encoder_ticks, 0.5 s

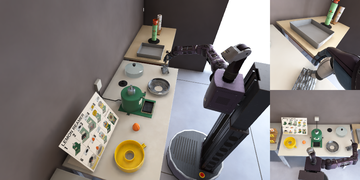R joints 70 77 -88 71 68 -43 83, 507 -545 833, 29 29 -91, 39 -91 -16, 22, tips 12 22 105, 20 57 106, 5 57 105, -8 34 56, -18 33 50. Torso joints 611. Base. Camera 284 831 1823, 26 -65 -72, -93 -36 -2
2839,2921,1051,2861,2818,1554,2997,22,12,22,105,20,57,106,5,57,105,-8,34,56,-18,33,50,611,0,0,2048

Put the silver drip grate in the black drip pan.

2824,2901,1037,2817,2824,1583,2998,22,12,22,105,20,57,106,5,57,105,-8,34,56,-18,33,50,611,0,0,2048
